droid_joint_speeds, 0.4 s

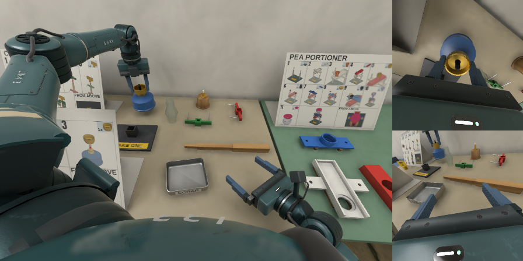R joints 11 26 -46 114 -124 29 -29, 396 59 78, 40 88 -24, 91 -41 0, 110. L joints 96 61 -107 48 -81 83 -149, 499 586 131, -1 1 -100, 71 -71 -1, 54. Torso joints 386. Base. Head 32 46. Camera 98 44 515, 59 37 -72, 53 -84 0

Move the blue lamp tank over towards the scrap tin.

[0.00, 0.00, 0.00, 0.00, 0.00, 0.00, 0.00, 0.00, 0.33, 0.44, 0.05, 1.10, -0.21, 0.25, 0.66, 0.60, 0.000, 0.000, 0.000, 0.000, 0.00, 0.00]
